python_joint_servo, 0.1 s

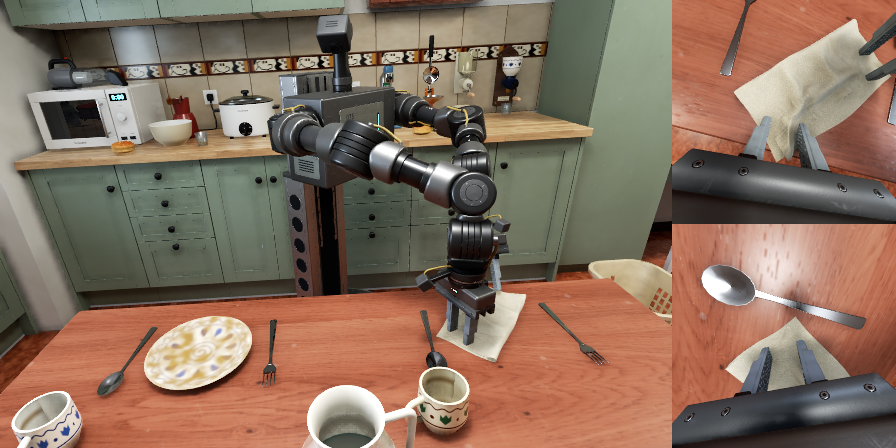R joints 96 21 -125 47 -68 25 51, 669 -357 14, 1 0 -100, -93 37 -1, 35. L joints 89 -17 -111 52 -45 -6 -58, 646 -176 17, 41 -35 -84, -66 -75 -1, 36. Torso joints 614. Camera 922 -953 535, -64 65 -41, 73 68 -5
right.servo_j([1.668, 0.375, -2.181, 0.825, -1.184, 0.444, 0.887])
right.gripper.move(0.035)
left.servo_j([1.553, -0.296, -1.941, 0.916, -0.783, -0.099, -1.020])
left.gripper.move(0.036)
torso.move(0.614)

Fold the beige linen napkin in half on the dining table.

right.servo_j([1.673, 0.399, -2.168, 0.863, -1.185, 0.422, 0.895])
right.gripper.move(0.036)
left.servo_j([1.560, -0.281, -1.934, 0.954, -0.794, -0.114, -1.006])
